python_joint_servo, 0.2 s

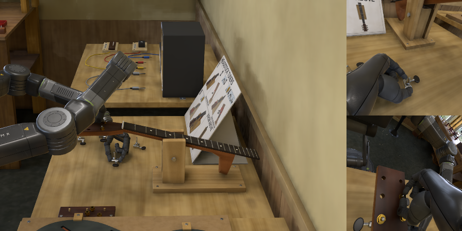R joints 107 0 -70 47 121 -107 -81, 508 53 194, 0 1 -100, -77 64 1, 2, tips 17 34 107, 19 58 108, 7 44 74, -10 40 66, -21 39 60. L joints 95 47 -100 78 139 -36 -6, 602 141 14, -26 -65 -72, -93 37 0, 10, tips 16 -28 124, 15 -62 125, 6 -44 72, -10 -41 64, -22 -40 58. Torso joints 176. Base. Camera 295 -1468 865, 28 88 -39, 96 -30 2
right.servo_j([1.869, -0.006, -1.224, 0.812, 2.110, -1.867, -1.417])
right.gripper.move(0.002)
right.move_thumb(0.017, 0.034, 0.107)
right.move_index(0.019, 0.058, 0.108)
right.move_middle(0.007, 0.044, 0.074)
right.move_ring(-0.010, 0.040, 0.066)
right.move_little(-0.021, 0.039, 0.060)
left.servo_j([1.658, 0.817, -1.754, 1.358, 2.430, -0.632, -0.107])
left.gripper.move(0.010)
left.move_thumb(0.016, -0.028, 0.124)
left.move_index(0.015, -0.062, 0.125)
left.move_middle(0.006, -0.044, 0.072)
left.move_ring(-0.010, -0.041, 0.064)
left.move_little(-0.022, -0.040, 0.058)
torso.move(0.176)
base.move(0.000, 0.000, 0.000)

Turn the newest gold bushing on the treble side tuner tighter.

right.servo_j([1.872, -0.006, -1.230, 0.814, 2.103, -1.866, -1.408])
right.gripper.move(0.001)
right.move_thumb(0.018, 0.038, 0.105)
right.move_index(0.019, 0.054, 0.106)
right.move_middle(0.007, 0.044, 0.071)
right.move_ring(-0.010, 0.041, 0.064)
right.move_little(-0.021, 0.039, 0.058)
left.servo_j([1.659, 0.816, -1.755, 1.357, 2.429, -0.631, -0.106])
left.gripper.move(0.000)
left.move_thumb(0.016, -0.037, 0.122)
left.move_index(0.016, -0.054, 0.123)
left.move_middle(0.006, -0.044, 0.069)
left.move_ring(-0.010, -0.041, 0.061)
left.move_little(-0.020, -0.040, 0.056)
